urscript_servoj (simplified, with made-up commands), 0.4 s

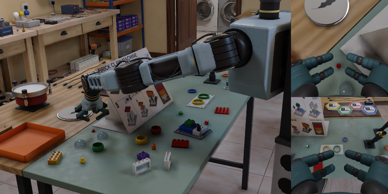R joints 92 110 -89 134 -94 48 -82, 441 -359 259, 66 22 -72, 31 -95 0, 20, tips 19 -18 109, 19 18 109, -19 18 109, -19 -18 109. L joints 70 41 -85 56 -92 48 -105, 664 296 52, 41 -20 -89, -45 -89 0, 25, tips 19 21 109, 19 -20 109, -19 -20 109, -19 20 109. Torso joints 700. Base. Camera -533 1118 669, 68 -65 -35, -70 -72 -4
right: servoj([1.5980, 1.9158, -1.5559, 2.3348, -1.6466, 0.8413, -1.4311])
right: rq_move(210)
right: set_thumb([0.019, -0.018, 0.109])
right: set_index([0.019, 0.018, 0.109])
right: set_middle([-0.019, 0.018, 0.109])
right: set_ring([-0.019, -0.018, 0.109])
left: servoj([1.2167, 0.7093, -1.4788, 0.9741, -1.6000, 0.8412, -1.8258])
left: rq_move(198)
left: set_thumb([0.019, 0.021, 0.109])
left: set_index([0.019, -0.020, 0.109])
left: set_middle([-0.019, -0.020, 0.109])
left: set_ring([-0.019, 0.020, 0.109])
set_torso([0.700])
set_base([0.000, 0.000, 0.0000])

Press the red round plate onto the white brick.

right: servoj([1.5977, 1.9146, -1.5554, 2.3352, -1.6478, 0.8417, -1.4289])
right: set_thumb([0.019, -0.017, 0.109])
left: servoj([1.1876, 0.6939, -1.4755, 0.9372, -1.5891, 0.8145, -1.8567])
left: set_thumb([0.019, 0.021, 0.110])
set_base([0.000, 0.000, -0.0001])
